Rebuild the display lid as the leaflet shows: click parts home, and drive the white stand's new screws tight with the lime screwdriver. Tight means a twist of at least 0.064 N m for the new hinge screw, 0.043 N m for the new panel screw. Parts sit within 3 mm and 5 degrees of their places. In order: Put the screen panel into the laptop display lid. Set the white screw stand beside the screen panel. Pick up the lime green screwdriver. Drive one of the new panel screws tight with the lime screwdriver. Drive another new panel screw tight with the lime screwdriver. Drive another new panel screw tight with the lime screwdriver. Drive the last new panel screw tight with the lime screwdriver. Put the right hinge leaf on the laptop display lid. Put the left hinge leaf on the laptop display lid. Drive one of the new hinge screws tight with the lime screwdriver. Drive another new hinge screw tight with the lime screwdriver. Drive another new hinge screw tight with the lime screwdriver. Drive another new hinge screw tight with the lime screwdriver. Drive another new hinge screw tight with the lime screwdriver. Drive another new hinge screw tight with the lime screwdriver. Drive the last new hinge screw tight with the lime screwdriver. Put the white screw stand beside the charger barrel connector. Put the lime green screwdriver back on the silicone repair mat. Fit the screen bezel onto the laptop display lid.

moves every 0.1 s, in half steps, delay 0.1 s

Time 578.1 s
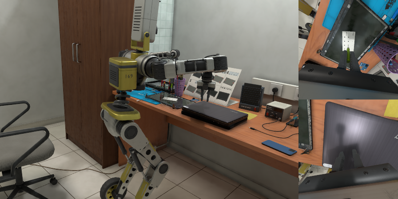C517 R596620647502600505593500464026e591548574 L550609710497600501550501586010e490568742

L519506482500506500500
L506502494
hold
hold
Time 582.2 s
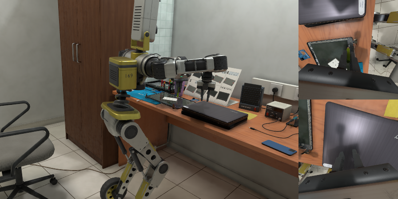C517 R596620647502600505593500464026e591548574 L554615675498600502408499461010e510569729

hold
hold
L496506499
L494512498500498500500
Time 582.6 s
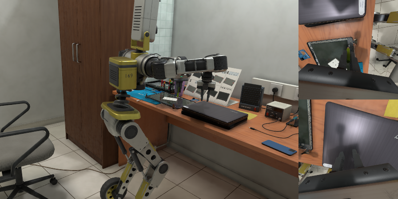C517 R596620647502600505593500464026e591548574 L554615675498600502408499461010e509569729

L496514499
L500512500
hold
L499502502
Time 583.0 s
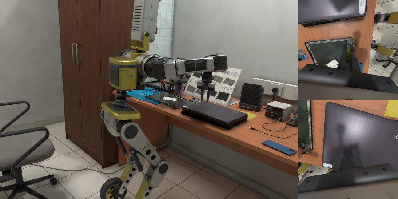C517 R596620647502600505593500464026e591548574 L554618675498600502408499460010e509571729

hold
L498500499
hold
hold
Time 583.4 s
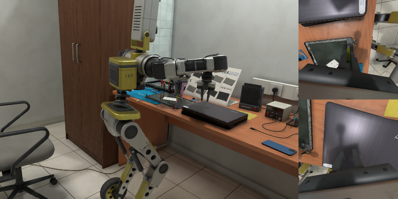C517 R596620647502600505593500464026e591548574 L553618675498600502408499460010e509571729

L500502500
hold
hold
hold
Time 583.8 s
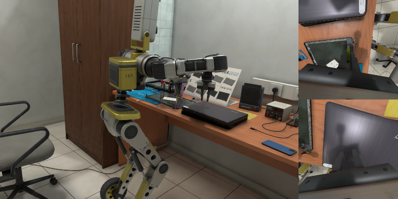C517 R596620647502600505593500464026e591548574 L553618675498600502408499460010e509571729

L500502500
hold
L500504500
hold
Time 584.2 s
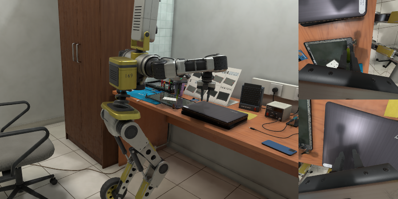C517 R596620647502600505593500464026e591548574 L553618675498600502408499460010e509571729

hold
hold
hold
L500502500498546499500
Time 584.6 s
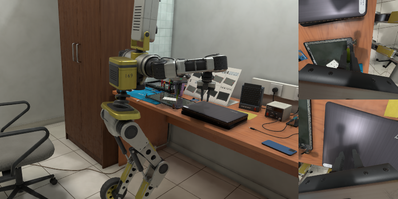C517 R596620647502600505593500464026e591548574 L553618675498600502408499460010e509571729

L500502500497594501500
L500504500497610501500
L500504500497612501500
L498504499497612501500
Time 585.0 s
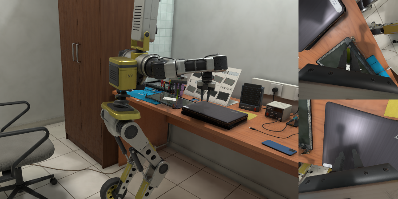C517 R595620647502600505593500464026e591547574 L554618675498600501406498533010e509570730

L498504499497612501500
L500502500497612501500
L500502500497612501500
L500502500497612501500
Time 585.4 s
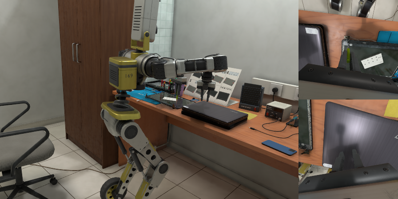C517 R595620647502600505593500464026e591548574 L553619675498600501462498592010e509568730

L500500500497612501500
L500500500497612501500
L500502500497612501500
L499500502497612501500
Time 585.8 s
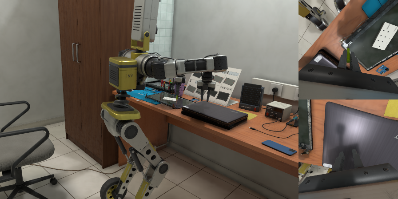C517 R596620647502600505593500464026e591548574 L553619675498600502543499590010e509567730

L501500503497612501500
L502500501497612503500
L500500500497610503500
L500500500497612501500
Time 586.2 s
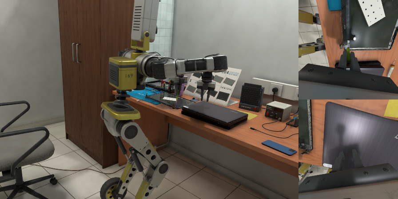C517 R596620647502600505593500464026e591548574 L553619675498600501596502529010e509566730

L500500500497612501500
L502500501497612501500
L502500501497612501500
L500500500497612501500e503486499
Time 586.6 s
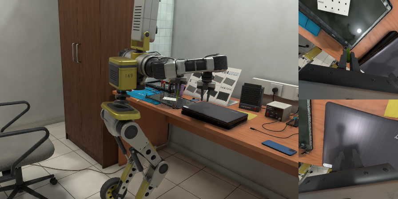C517 R596620647502600505593500464026e591548574 L553619675498600501586502449010e509565730

L500500500497612501500
L500500500499612502500
L500500500499612502500
L501500498497612501500
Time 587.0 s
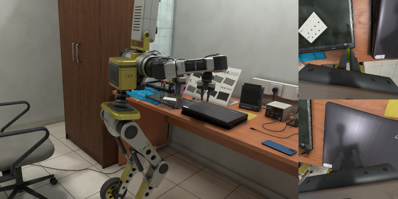C517 R596620647502600505593500464026e591548574 L553619675498600502519502402010e509563730

L501500498497612501500
L500500500497612501500
L500500500499604502500
L500500500499564502500
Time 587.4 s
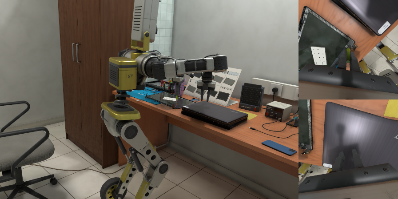C517 R596620647502600505593500464026e591548574 L554619675498600502442500419010e509563730

L500500500499524502500
hold
hold
L500498500
L500494500501498498500
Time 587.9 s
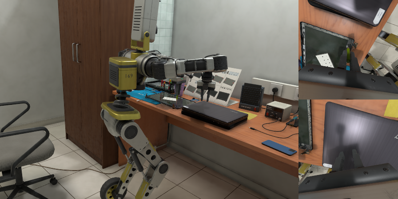C517 R596620647502600505593500464026e591548574 L553619675498600501434500425010e509563730

L500490500501488498500
L500490500500474500500
L502492501500448500500
L502494501503420499500
